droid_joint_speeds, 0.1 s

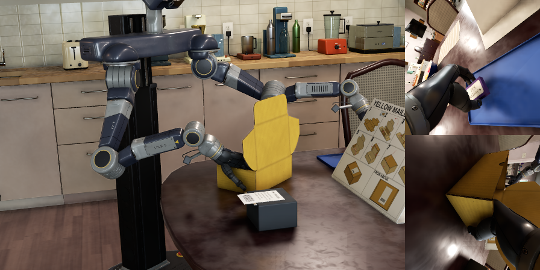R joints 56 34 -80 102 46 -58 -76, 515 -98 771, 67 -8 -74, -2 99 -13, 5, tips 12 37 123, 21 57 124, 4 57 124, -12 57 121, -28 57 109. L joints 39 67 -36 31 52 -59 -53, 685 474 802, 9 21 -97, -93 38 0, 45, tips 15 -13 124, 24 -73 126, 6 -73 125, -10 -42 56, -22 -41 51. Torso joints 484. Base. Camera 1571 -1430 1368, -66 71 -24, 74 67 -4

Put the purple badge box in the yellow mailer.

[0.00, 0.00, 0.00, 0.00, 0.00, 0.00, 0.00, 1.00, 0.000, 0.000, 0.000, 0.000, 0.000, 0.000, 0.000, 0.000, 0.000, 0.000, 0.000, 0.000, 0.000, 0.000, 0.000, 0.43, -0.53, -0.05, 1.32, 0.00, -0.69, 0.17, 0.68, 0.000, 0.000, 0.000, 0.000, 0.000, 0.000, 0.000, 0.000, 0.000, 0.003, -0.017, -0.004, -0.006, -0.017, -0.016, 0.000, 0.000, 0.000, 0.00]
